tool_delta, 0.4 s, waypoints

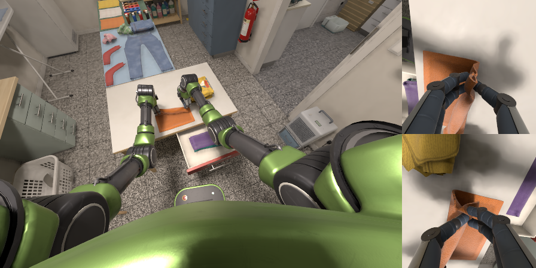R -105 746 597, 2 99 -14, 67 -12 -73, 0, tips 0 -9 144, 12 4 146, -12 4 145. L -298 754 549, 7 99 -10, -43 12 89, 0, tips 0 9 145, 12 -7 147, -12 -7 147. Base. Head -9 63. Camera 1634, 0 89 45, 100 0 0

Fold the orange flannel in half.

R493518513491496501500t500524485i500479489m500484491 L502486512509501500500t500471483i500523487m500523487 B500500500
